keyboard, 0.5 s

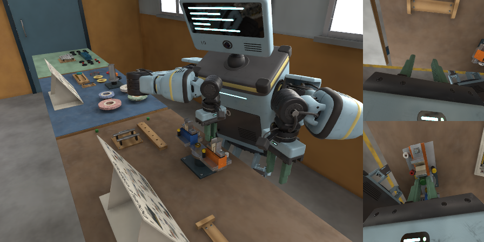R 96 523 852, -1 100 0, -86 0 -52, 16. L 252 472 560, 0 100 -1, -38 1 92, 43. Base. Camera 701, -2 47 88, 100 3 0

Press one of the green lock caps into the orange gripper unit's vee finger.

R> d2 f11 s5 x16
